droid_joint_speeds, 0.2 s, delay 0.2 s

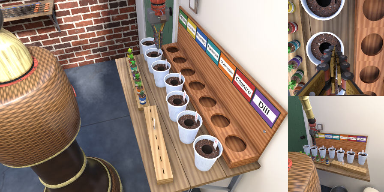R joints -4 34 31 76 0 38 -70, 671 50 162, 0 0 -100, 96 -27 0, 0. Torso joints 419. Base. Camera 169 -741 722, 32 64 -70, 86 -50 -6

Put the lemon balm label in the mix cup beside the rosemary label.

[0.00, 0.04, 0.01, -0.02, 0.00, -0.03, 0.00, 1.00, 0.000, 0.000, 0.000, 0.00]
